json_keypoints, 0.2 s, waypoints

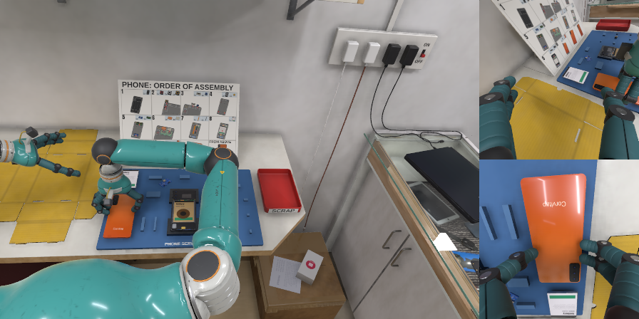R 461 -19 27, 0 -3 -100, 9 100 -3, 60, tips 0 -40 138, 12 37 136, -12 37 136. L 580 126 155, 43 -75 -50, -90 -40 -18, 126, tips 0 75 146, 12 -74 147, -12 -74 147. Base. Camera -247 -166 849, 73 -21 -65, -19 -98 11
{"right": {"points": [460.8, -15.3, 147.1, 457.2, -58.6, 28.3, 464.2, 21.1, 26.0], "thumb": [0.0, -40.0, 138.4], "index": [11.5, 37.1, 136.5], "middle": [-11.5, 37.1, 136.5]}, "left": {"points": [528.1, 216.5, 214.2, 514.6, 97.1, 141.4, 645.9, 155.3, 168.1], "thumb": [0.0, 75.5, 145.5], "index": [11.5, -74.0, 146.6], "middle": [-11.5, -74.0, 146.6]}, "base": [0.0, 0.0, 0.000]}

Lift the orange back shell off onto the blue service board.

{"right": {"points": [459.5, -15.1, 150.1, 455.9, -56.9, 31.2, 462.7, 19.9, 29.1], "thumb": [0.0, -41.0, 139.3], "index": [11.5, 38.1, 137.5], "middle": [-11.5, 38.1, 137.5]}, "left": {"points": [528.1, 216.6, 214.1, 514.6, 97.2, 141.3, 645.9, 155.5, 168.0]}, "base": [-0.2, -0.1, 0.000]}
